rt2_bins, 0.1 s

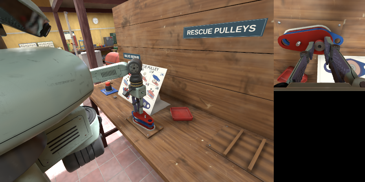R 574 33 83, 1 0 -100, 26 97 0, 24. Base. Camera 124 -324 467, 71 57 -42, 59 -80 -8

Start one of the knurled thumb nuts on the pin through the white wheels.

0 128 128 128 128 128 92 222 128 128 128
